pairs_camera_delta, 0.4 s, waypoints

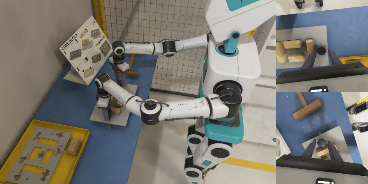R -111 -63 1485, -1 69 73, 69 53 -49, 52. L -166 123 1311, -1 68 73, -15 72 -67, 52. Base. Camera 1942, 0 -69 -73

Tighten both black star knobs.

R: position x=+1 y=-11 z=-13 rotation rx=+0.0 ry=-0.1 rz=+0.0 | L: position x=+1 y=-12 z=-13 | base forward=+0 left=+0 turn_left=+0.0
